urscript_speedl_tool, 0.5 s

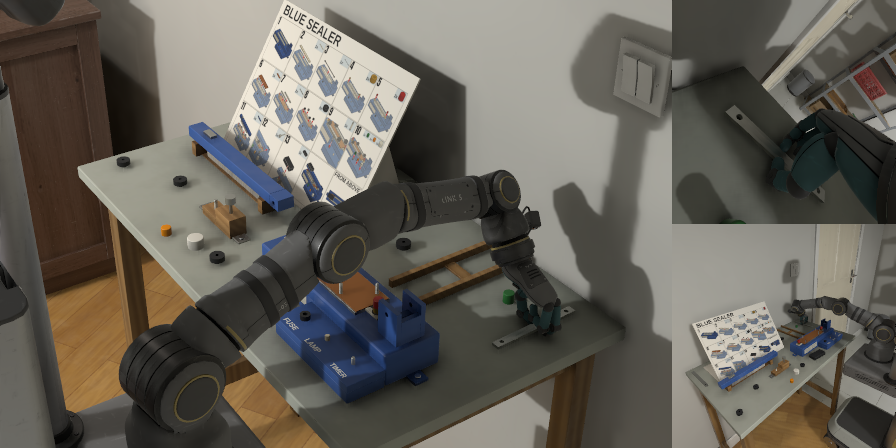R 296 1020 1299, 0 100 0, 54 0 -84, 4, tips 14 25 91, 16 47 92, 5 37 57. Base. Camera 1018, 0 54 84, 100 0 0

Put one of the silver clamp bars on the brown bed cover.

speedl(in_tool([-0.002, -0.003, -0.063, 0.00, 0.00, -0.19]), a=5)
rq_move(255)
set_thumb([0.000, 0.000, 0.000])
set_index([0.000, 0.000, 0.000])
set_middle([0.000, 0.000, -0.003])
set_base([0.000, 0.000, 0.000])
